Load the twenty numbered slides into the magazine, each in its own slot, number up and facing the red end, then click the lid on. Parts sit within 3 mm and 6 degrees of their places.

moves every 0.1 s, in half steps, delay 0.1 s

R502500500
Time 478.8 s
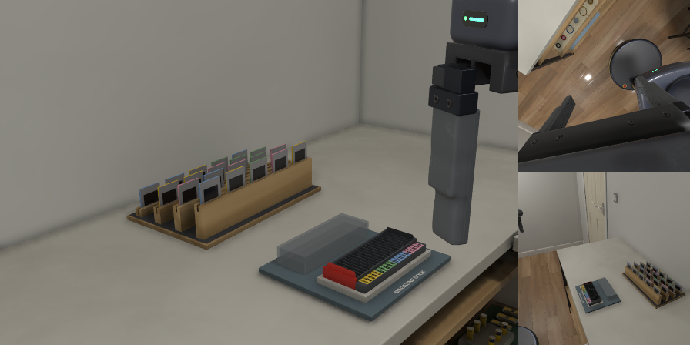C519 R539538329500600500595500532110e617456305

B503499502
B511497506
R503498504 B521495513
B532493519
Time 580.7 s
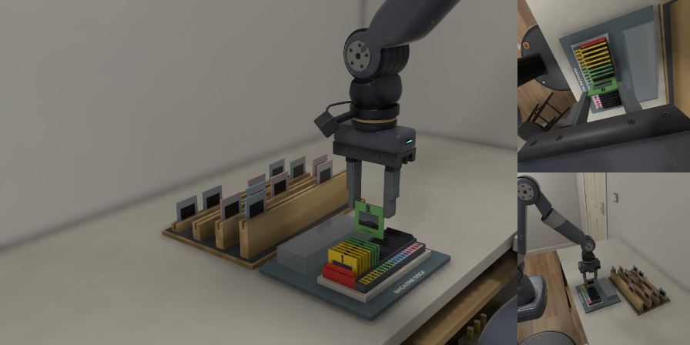C519 R539589453500600500427500569049e574465412

hold
R500514500498500502500
R498530500
R498538500498500502500
R500536500
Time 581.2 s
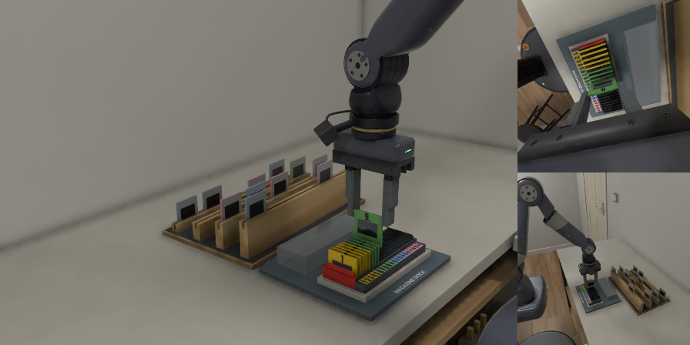C519 R539593453499600499428500569049e572466414

R502534500
R502532500
R500530500
R500526500
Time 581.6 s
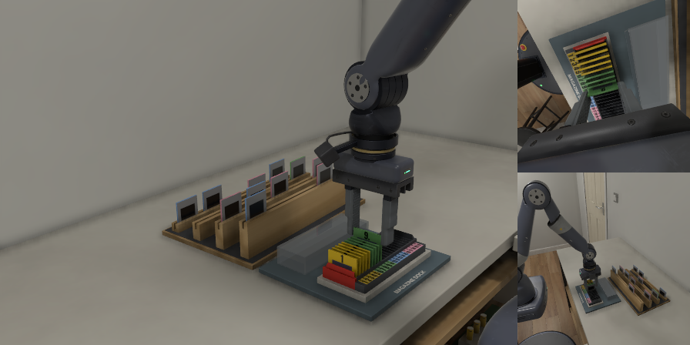C519 R539601453499600499427500569049e568470419

R500514500
hold
hold
R500502500500500500510
R500502500500500500506
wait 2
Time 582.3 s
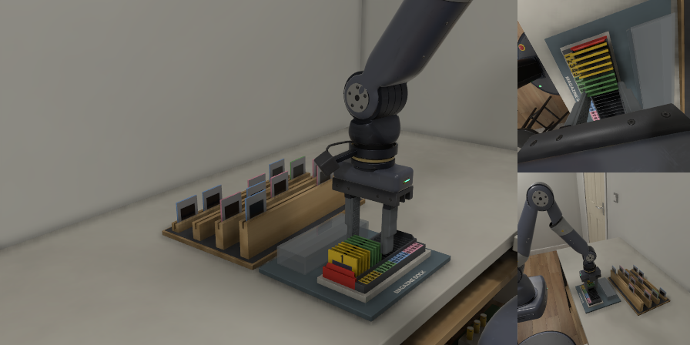C519 R539603453499600499427500569049e567471421

hold
hold
R502488500
R502470500
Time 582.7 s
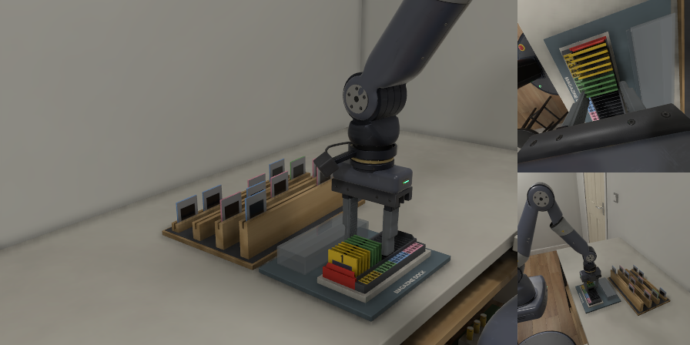C519 R539604453499600499427500569055e566472421

R499450508500504502500
R496438525501512504500
R492440544501524506500
R485450562499532506500
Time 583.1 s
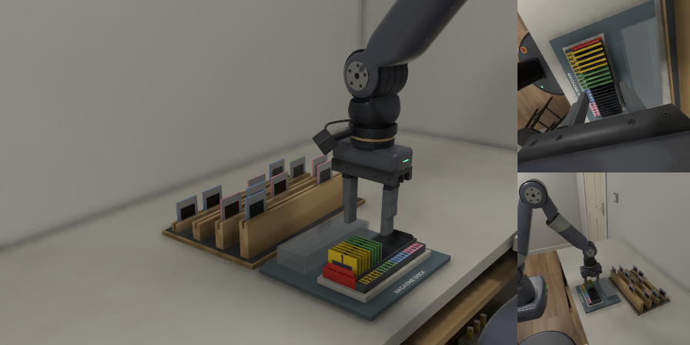C519 R538594455497600499430499572055e571467417

R482462572499536506500
R483472576499538508500
R483476576499538508500
R483480574499538508500
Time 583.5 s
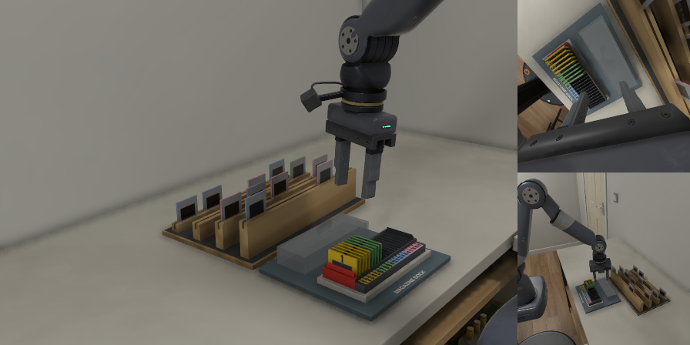C519 R535586468493600500448496585055e574468420

R483484574499538508500
R483488574501538508500
R483490576502538510500
R483492574500538510500
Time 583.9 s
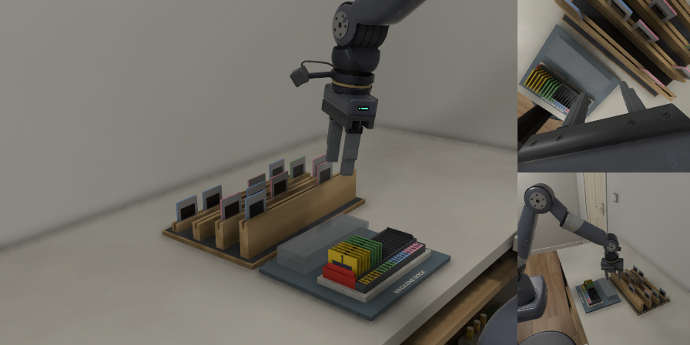C519 R531582485487599502475495597055e573472427

R483492574499538508500
R483494574499538508500
R483498574501538508500
R483500576501538508500
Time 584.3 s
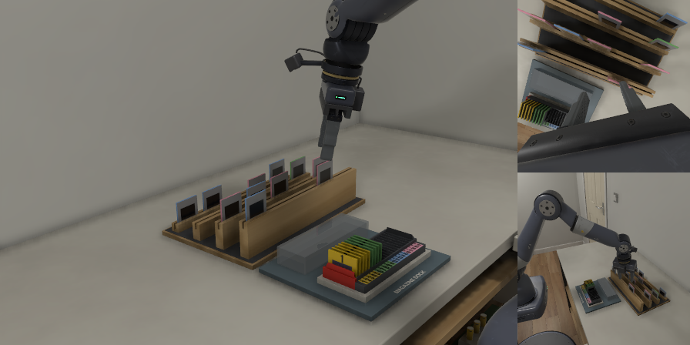C519 R527580503481598507508495600055e571478435

R483502576502536510500
R485504574502536510500
R485506574499538508500
R485510576499538508500
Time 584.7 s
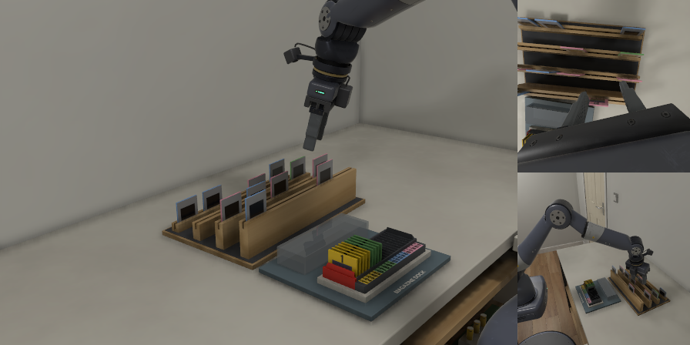C519 R523581520478597512535496593055e569487444

R486518570501536508500
R486522559501530508500
R490526545501524506500
R495528527501514504500
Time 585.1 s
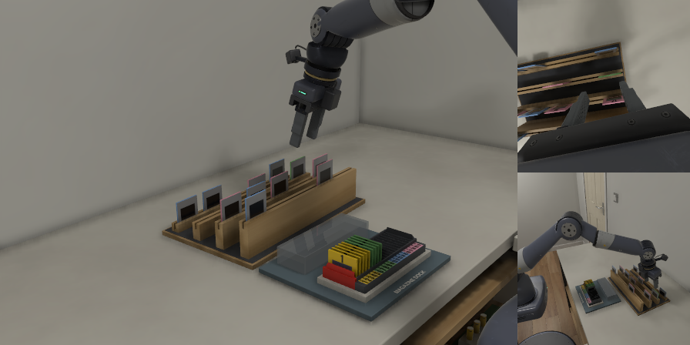C519 R520584533477596517557499582055e567499452

R498520513502506502500
R501508504
hold
R502498498500500500500
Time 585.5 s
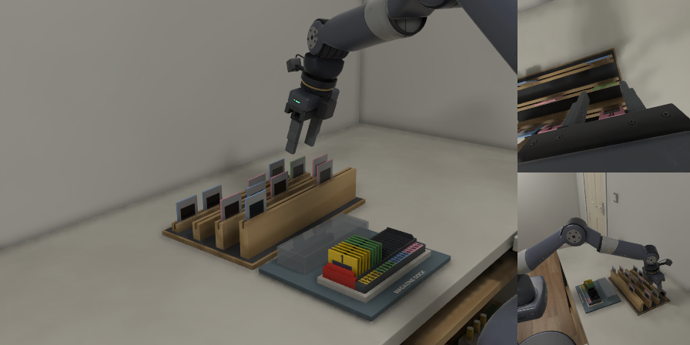C519 R519589539476595520564500577055e566504455

hold
R502506498
R502522498
R502536498502502500500
R502542498
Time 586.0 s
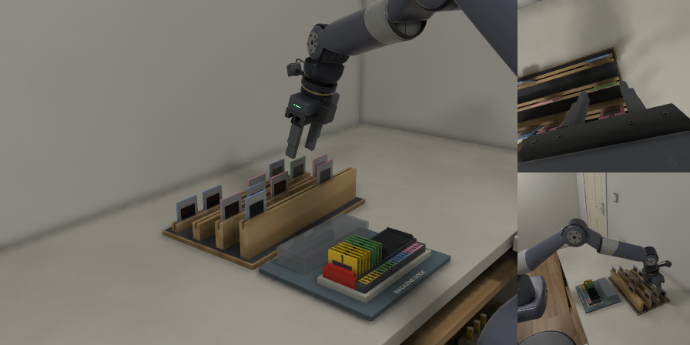C519 R519593539476595520565500576055e565505456

R502534498
R502518500
R500504500
hold
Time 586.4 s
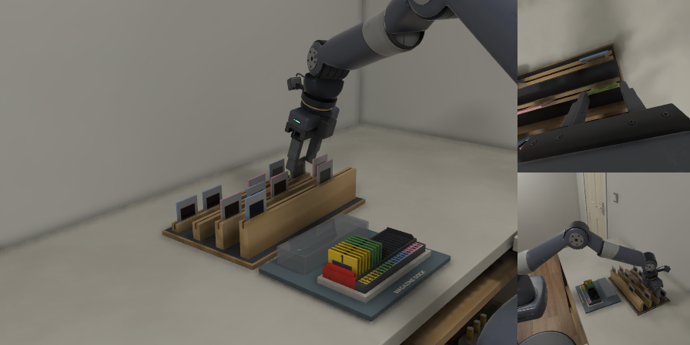C519 R519599539477595521565499576055e565508457

R502500498
R502500498500500502490
hold
R502498500500500500500
hold
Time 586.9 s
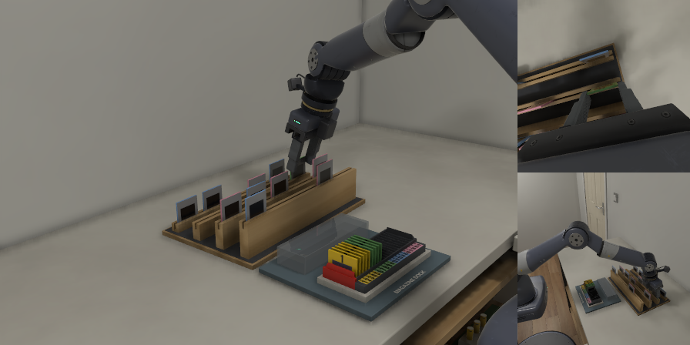C519 R519599539476595521565500576050e565507457

R502494498
R502480498
R502462498
R502442489500494500500
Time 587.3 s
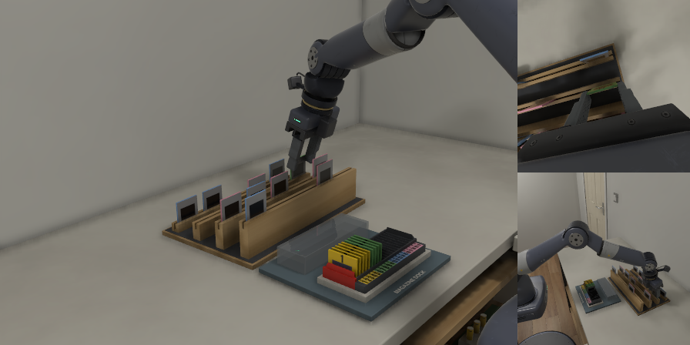C519 R519598539476595521565500576049e565507456

R506430477500488500500
R513430457500478500500
R516438440500470500500
R518450430498466500500
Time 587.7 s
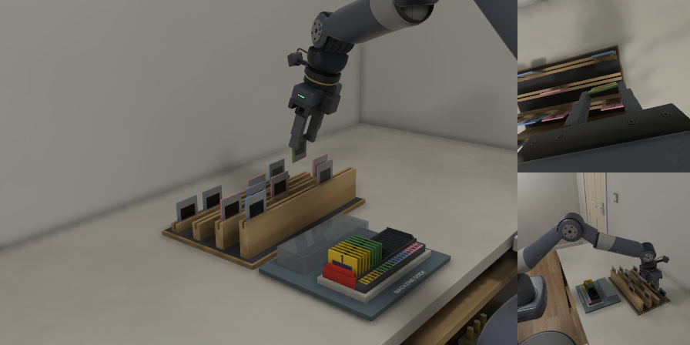C519 R520584534475595519558499582049e568497451

R520462427498464500500
R518474430498464500500
R518480428500462500500
R520484427500462498500
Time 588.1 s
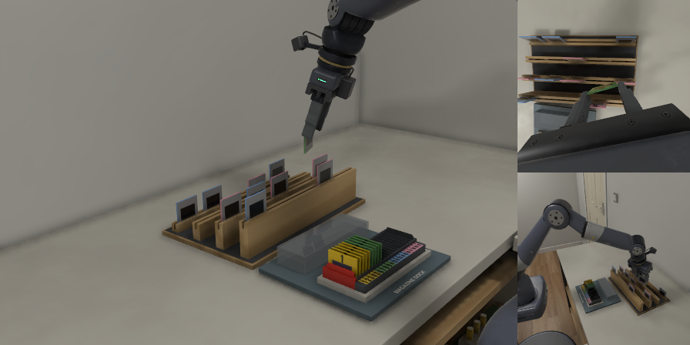C519 R523576519470595511535500594049e572484442

R520488427498464498500
R520492427498464500500
R520494429500464500500
R520496429500464500500
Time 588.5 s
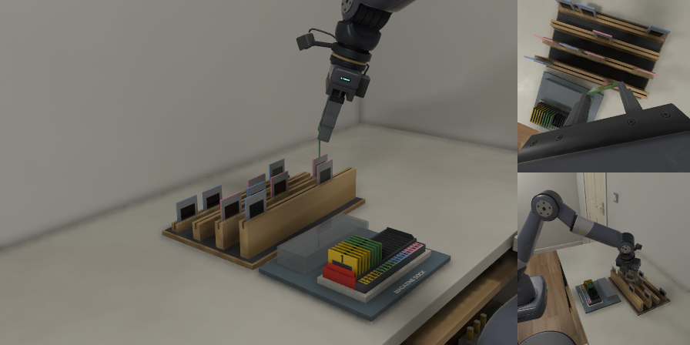C519 R527574503469595503507499600049e576476434

R520498427498464500500
R520500429498464500500
R520504429500464500500
R520506429500464500500
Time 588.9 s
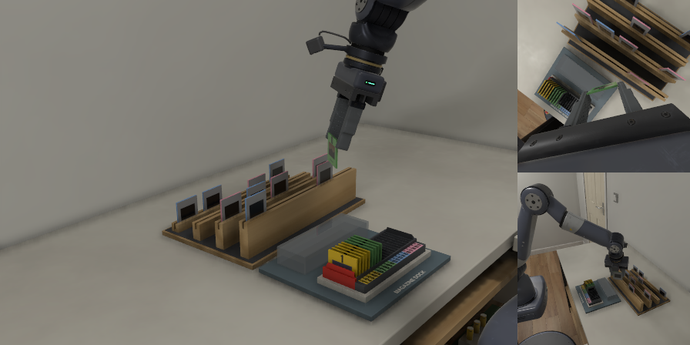C519 R531573488469595494480499598049e579471427

R520510429498464500500
R520514429498464498500
R522516429500464498500
R522522429500464500500
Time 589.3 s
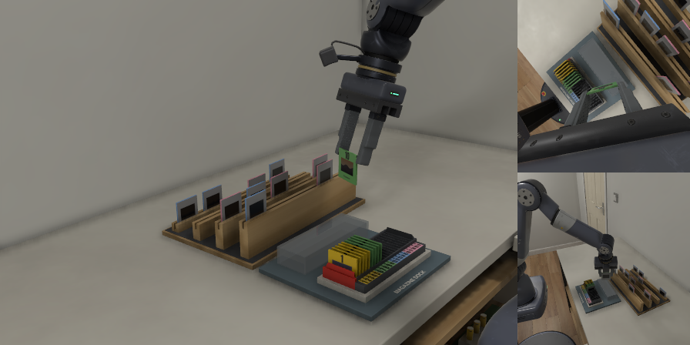C519 R535576473472595486455500589049e580467422

R520530431500464500500
R518536440500468500500
R516542450500474500500
R511538470498484500500
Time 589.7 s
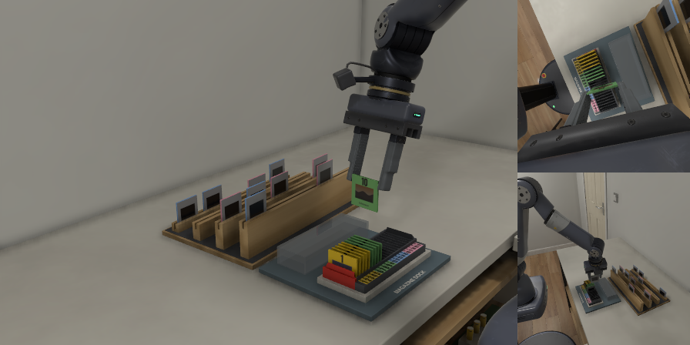C519 R539582459477595480433499574049e580465418

R506530487
R503516495500498500500
hold
hold
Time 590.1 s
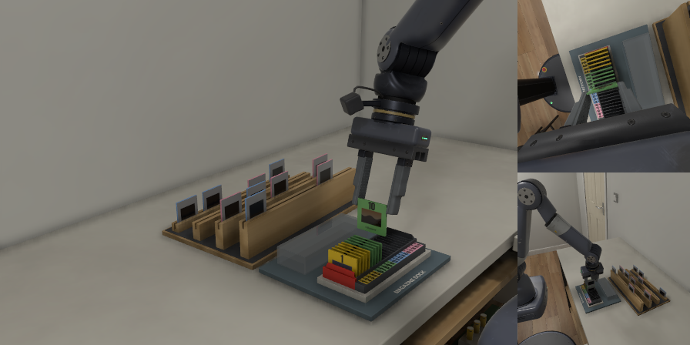C519 R541589455478595477428500569049e578467421

hold
R500516500
R500532500502502502500
R500538500
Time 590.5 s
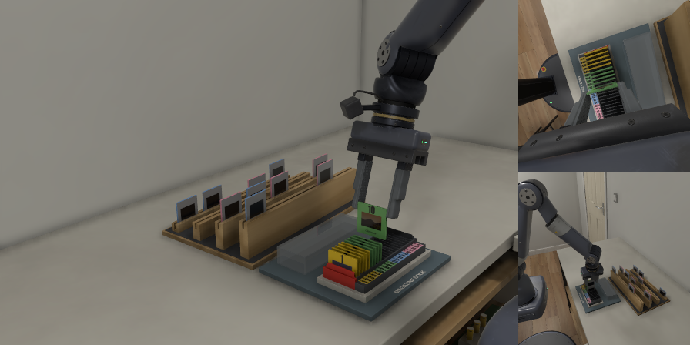C519 R541590454479595478427500569049e578468422

R500536498
R500534500
R500532500
R500528500
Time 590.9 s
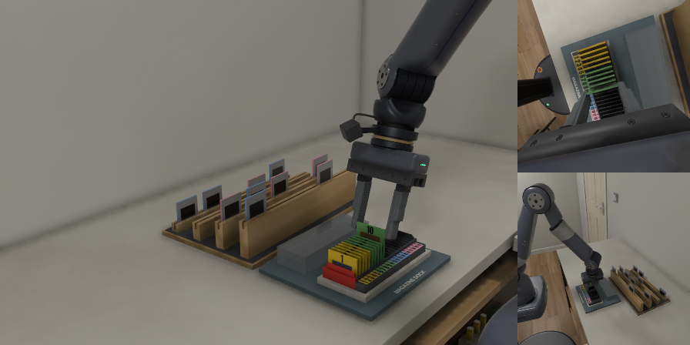C519 R540599454478595478428499569049e575471427

R500524500
R502514500
hold
hold
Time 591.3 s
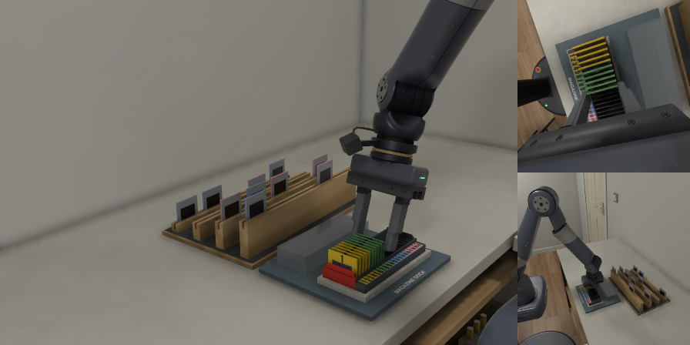C519 R540603454478595479428499569049e573474430

R500500500500500500510
R500500500500500500507
hold
hold
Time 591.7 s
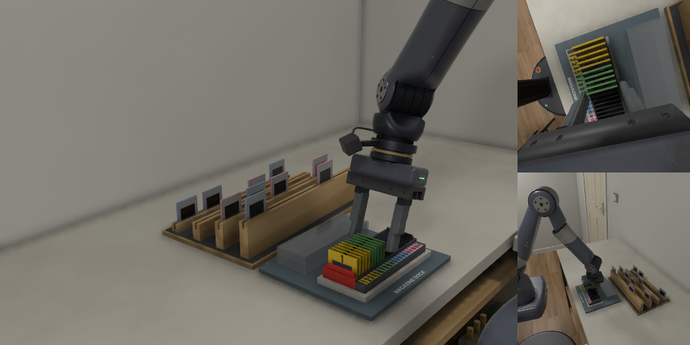C519 R540604454478595478428499569056e573474430

R502496500
R502480500
R500462500500502500500
R493446507500508498500
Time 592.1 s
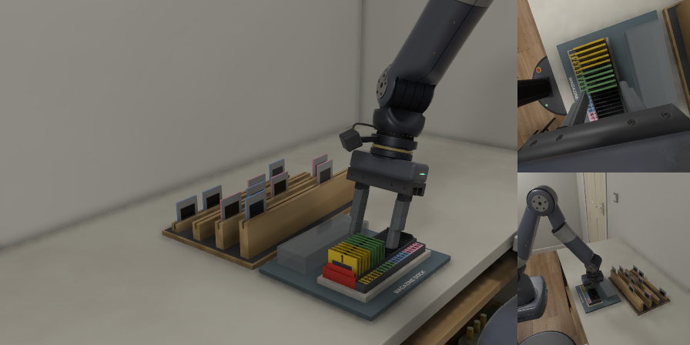C519 R540601455478595479428499570056e574473429

R482438515501518496500
R472446523501528494500
R464460529499534492500
R461472533498536490500
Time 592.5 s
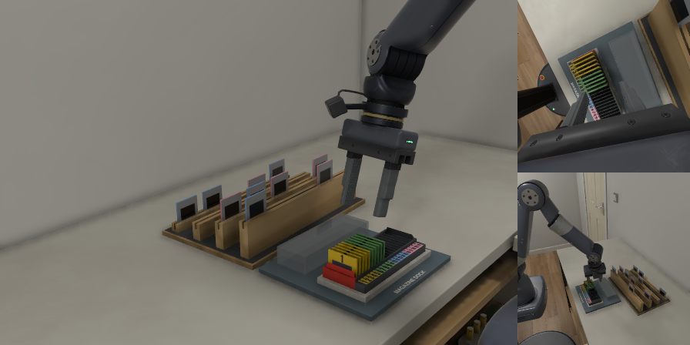C519 R536589458478596482440501580056e576468422

R461478533500538490500
R463482533501538492500
R463484533501538492500
R465488533501538492500
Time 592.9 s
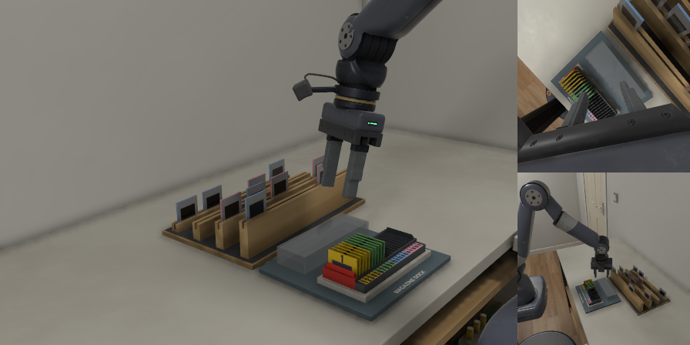C519 R527585466481597488465505594056e573469422

R463490533501536492500
R463492533501536492500
R463494533503538491500
R465494531501538492500
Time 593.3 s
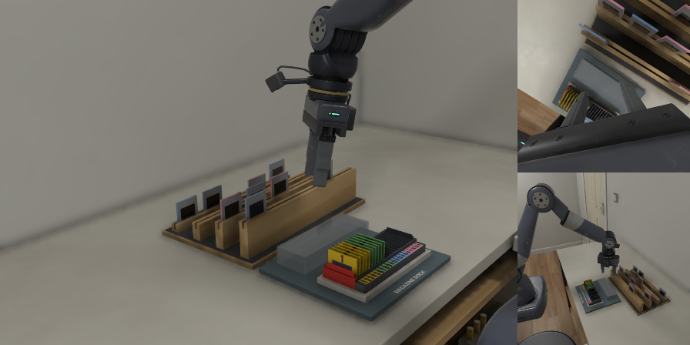C519 R519583473485599493493506600056e568472424

R465494531501538492500
R465498533501538492500
R465500531501536494500
R465500531501536494500
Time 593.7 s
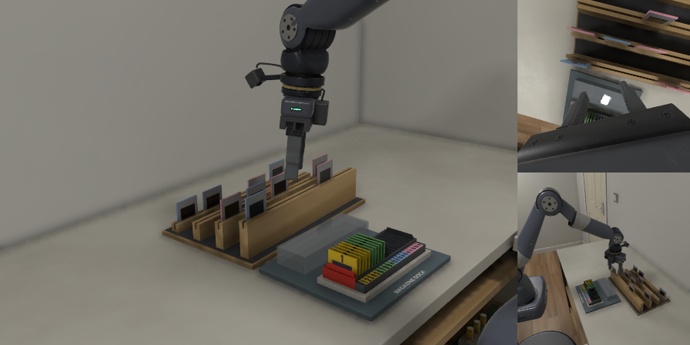C519 R512582479489599496518506598056e563477427

R465500531503538491500
R465502531501538492500
R465504531501536492500
R470506528501532492500
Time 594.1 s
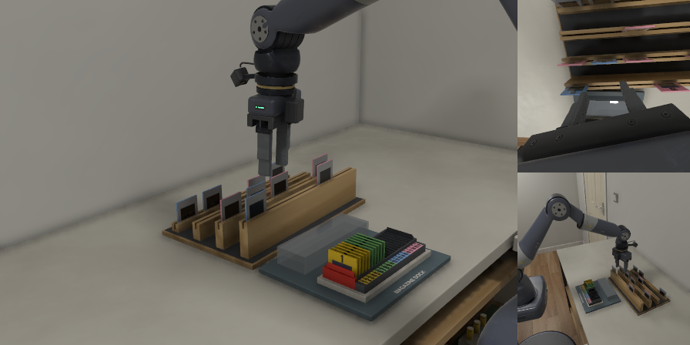C519 R503583487495600499548503588056e556483431

R476506523501528494500
R482508515501520496500
R490510510502512498500
hold
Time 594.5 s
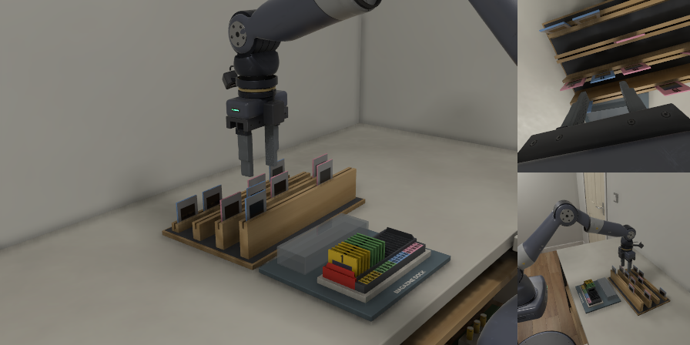C519 R497585492500600500563500577056e551491435

hold
hold
hold
R500516500
R500532500500502500500
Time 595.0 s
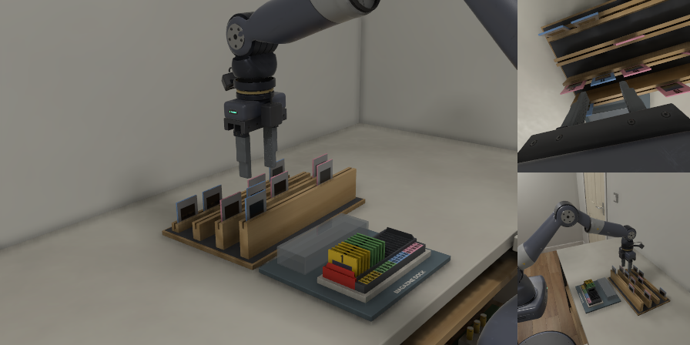C519 R497585492500600500564500577056e550492435

R502540500
R504538497
R504526497500500502500
R502512500
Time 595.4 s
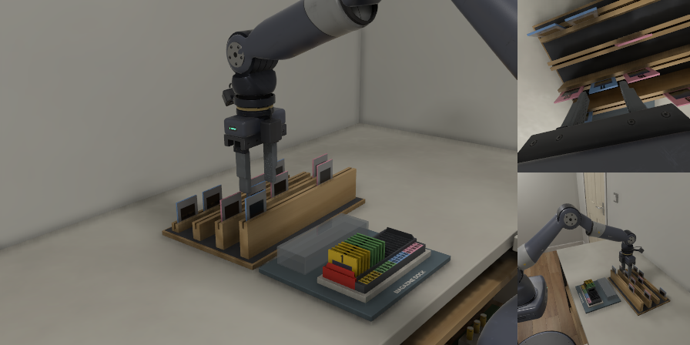C519 R497593492500600500565500576056e548495437

hold
R502500500
R502498500500500500488
hold
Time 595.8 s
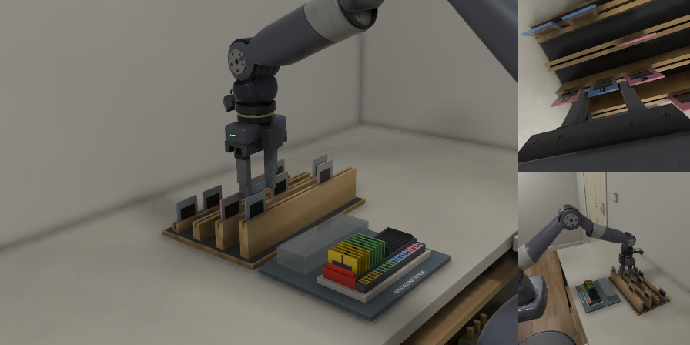C519 R497595492499600500565500576056e548496437

hold
hold
hold
R502496498500500500495
R502490498
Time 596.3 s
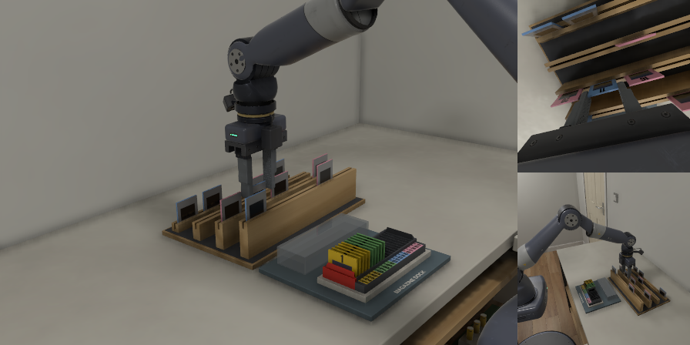C519 R497595492500600500565500576049e548496437

R502472500
R504454497500498500500
R513438492500490500500
R523432484500482500500
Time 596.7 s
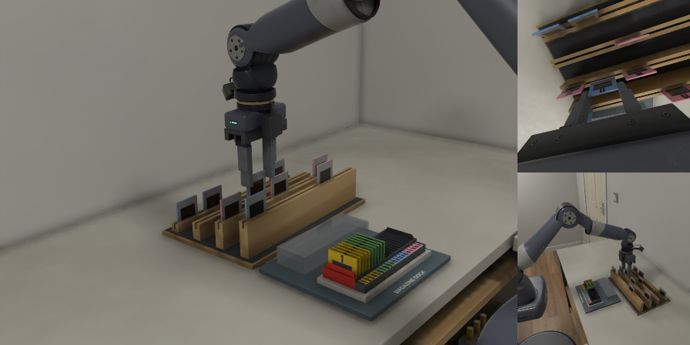C519 R497588492500600500564500577049e549493436

R532442476500472500500
R537458469500464500500
R541474468500462500500
R543482468498462500500
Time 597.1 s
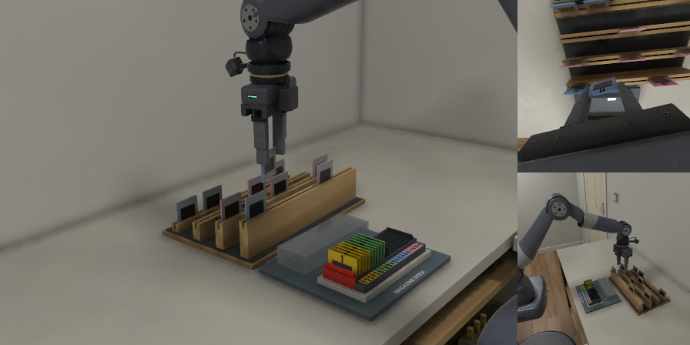C519 R504577486499600501545500589049e555483430

R541490468498464500500
R541496468500462498500
R541500466500462498500
R541502466500462500500
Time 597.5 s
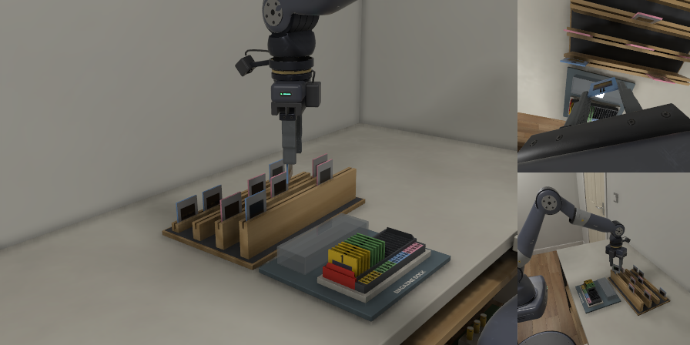C519 R512576480500600500521500598049e561476425

R541504468500462500500
R541506468500464500500
R541508468500462500500
R541510468500462500500
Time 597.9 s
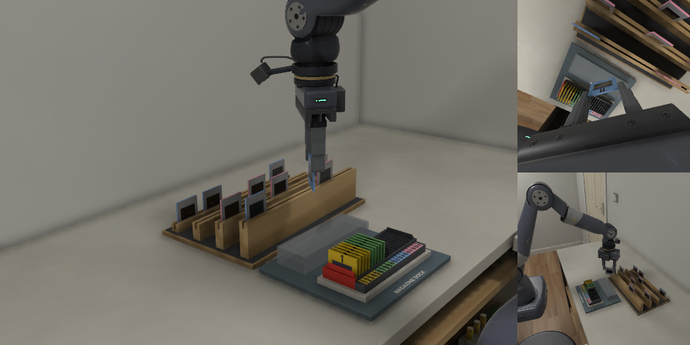C519 R521577473500600500489500599049e566471420

R541512468500464500500
R541512468500464500500
R539514469500462500500
R539518467500462500500
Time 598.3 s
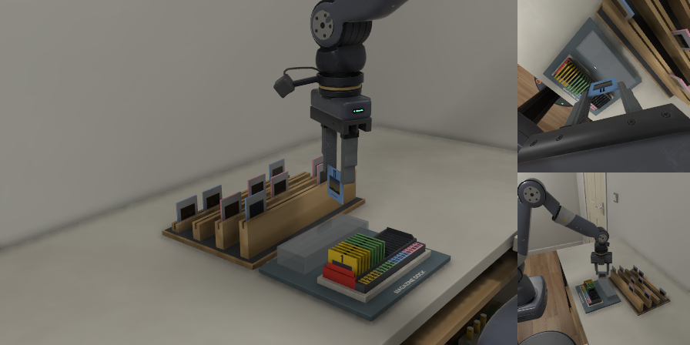C519 R529580467499600500465499594049e571467416

R541520466500462500500
R541520468500464500500
R536522473500468498500
R530520476500472498500
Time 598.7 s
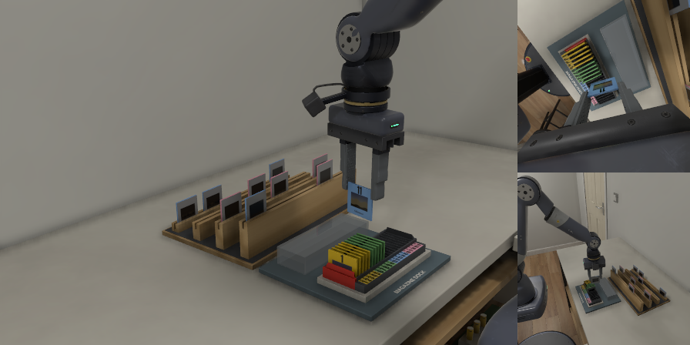C519 R538585459499600500438499578049e574465413

R523518482498480500500
R514516489500486500500
R507510495500494500500
hold
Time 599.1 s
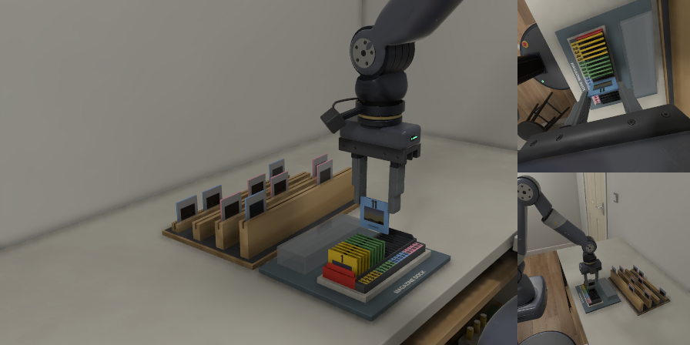C519 R542588456500600500428500569049e575465413

hold
hold
R500514500
R498530500500500502500
R498536500
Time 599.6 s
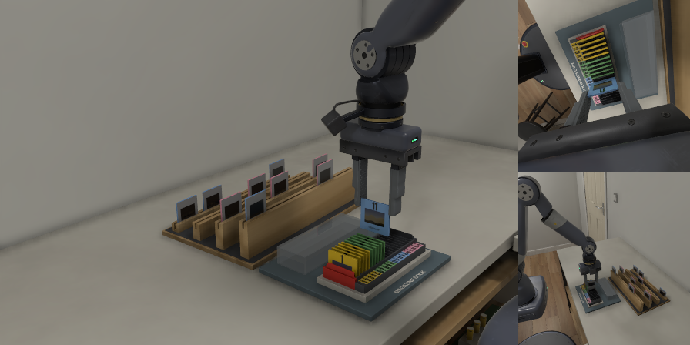C519 R542590456500600500428500569049e575465414

R500536500
R502534500
R502532500
R500530500
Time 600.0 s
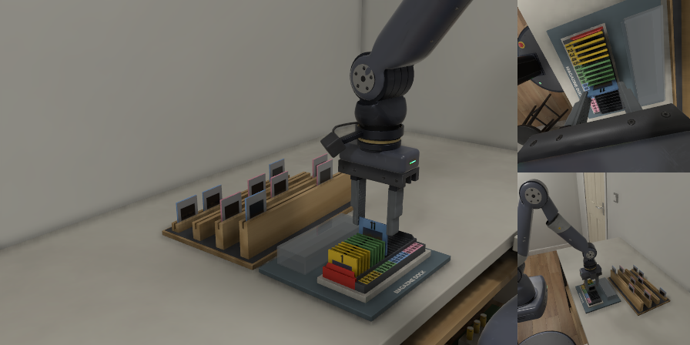C519 R542598456499600500428500569049e571469419

R500526500
R500514500
R500504500
hold
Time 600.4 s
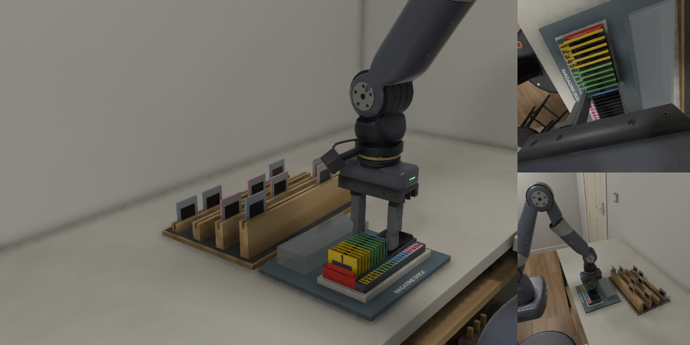C519 R542603456499600500428499569049e568471422

hold
R500500500498500500510
R500500500498500500507
hold
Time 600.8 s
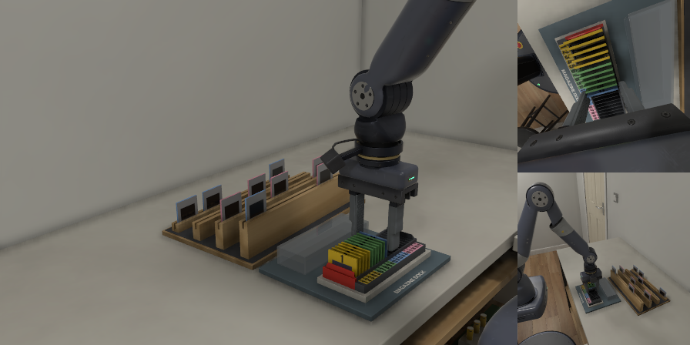C519 R541603456499600500428500569053e568471422

hold
R502490500
R502474500
R496454503500502502500
R485438509500508502500
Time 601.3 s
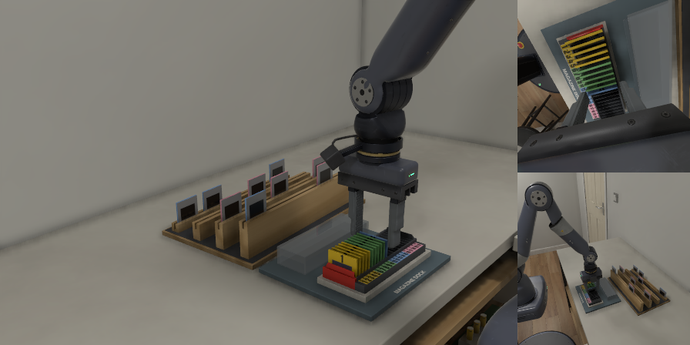C519 R541602456499600499428500569056e569470421

R470436515501518504500
R452444525501528506500
R441456531499534508500
R439468533499536508500
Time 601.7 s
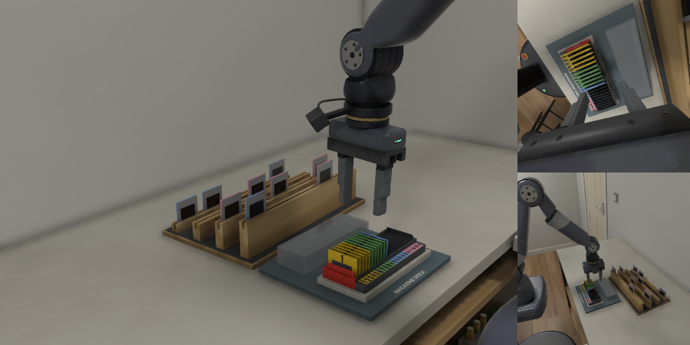C519 R535588459496600500437497578056e573466415

R439478533499536508500
R439484531499534508500
R439488533499534508500
R439490533499534508500
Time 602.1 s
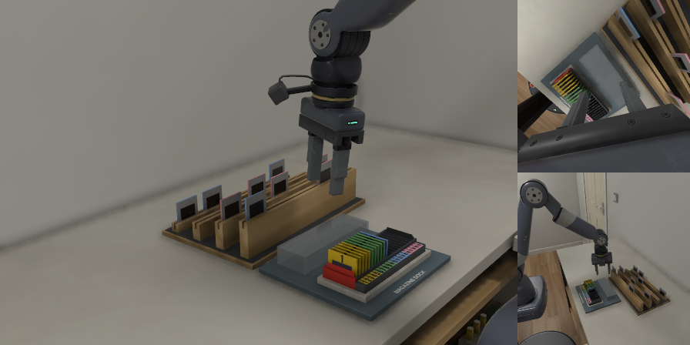C519 R521583466490600501460495592056e569469417

R439492533499534508500
R439494533499534508500
R439496533500536510500
R439498533500536510500
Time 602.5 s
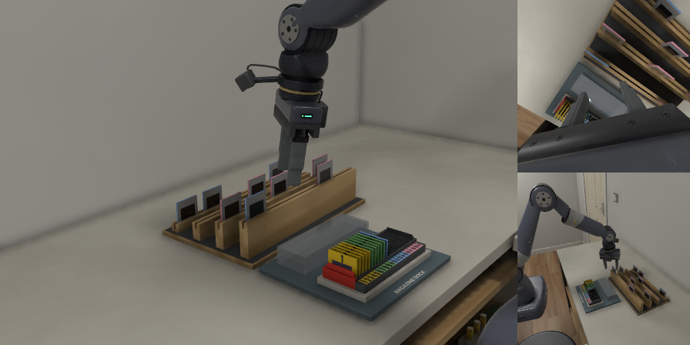C519 R507581474486599504485494599056e563473421

R439500533501534508500
R439502535501534508500
R439504535500536510500
R441506533500536510500
